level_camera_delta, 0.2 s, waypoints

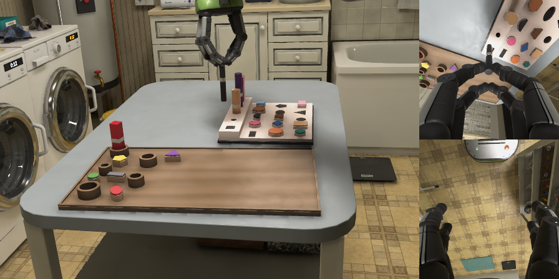R 555 274 769, 0 100 0, -94 0 34, 126, tips 18 -74 147, 18 74 147, -18 74 147, -18 -74 147. L 17 230 1021, 5 97 -23, 98 0 22, 7, tips 19 10 146, 18 -12 146, -18 -6 146, -18 5 146. Base. Camera 401, -2 37 93, 100 5 0

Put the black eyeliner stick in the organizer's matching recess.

R500500499 L517509515501499500493t500491495i500513494m500513494r500488494 B500500500
